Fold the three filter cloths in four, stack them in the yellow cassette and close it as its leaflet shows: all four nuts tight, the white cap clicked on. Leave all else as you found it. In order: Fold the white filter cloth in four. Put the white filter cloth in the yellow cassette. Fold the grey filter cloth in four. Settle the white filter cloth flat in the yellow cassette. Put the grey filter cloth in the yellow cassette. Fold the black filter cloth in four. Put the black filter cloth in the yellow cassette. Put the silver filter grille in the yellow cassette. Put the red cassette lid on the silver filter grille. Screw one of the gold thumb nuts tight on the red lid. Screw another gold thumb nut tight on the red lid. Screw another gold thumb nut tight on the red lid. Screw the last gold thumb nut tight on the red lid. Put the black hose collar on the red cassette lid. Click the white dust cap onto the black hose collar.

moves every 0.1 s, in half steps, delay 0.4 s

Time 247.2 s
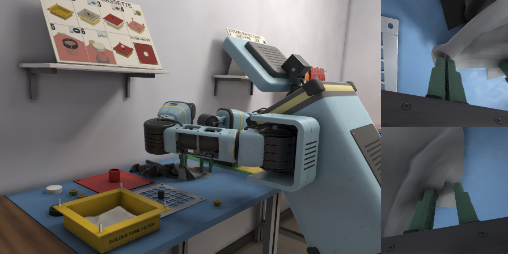C509 R520601578500600500600500508027e590546610 L497589557500600500567500574002e478546482

R501502499500504500500
hold
hold
hold
R499500499500498500500
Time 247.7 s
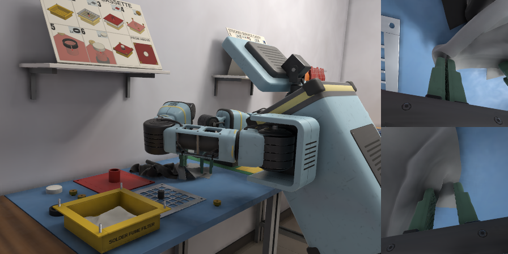C509 R521602577500600500600500500027e590547610 L497589556500600500567500574002e478546482

R499500499500496500500
R500498497500492500500
R501498499500490500500
R500498497500486500500
R500500497500484500500
R500500494500484500500
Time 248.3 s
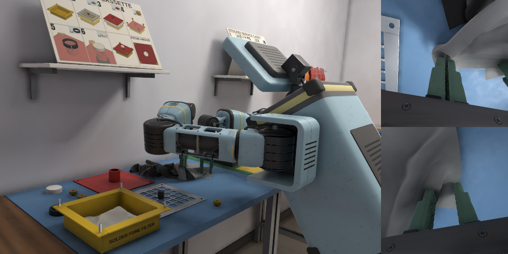C509 R521602577500600500600500502027e590547610 L497589556500600500567500574002e478546482

R500500494500484500500
R500498494500484500500
R502498496500484500500
R502498496500482500500
R500500497500482500500
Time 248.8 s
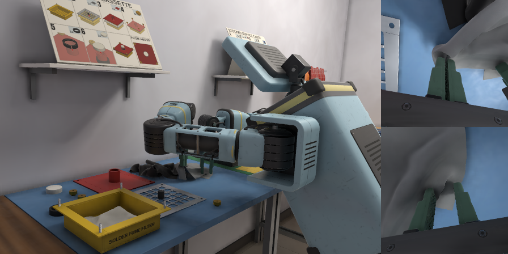C509 R521602576500600500599500515027e590547610 L497589556500600500567500574002e478546482

R499500496500484500500
R500500494500484500500
R502500496500484500500
R502500496500484500500
R502500496499484501500
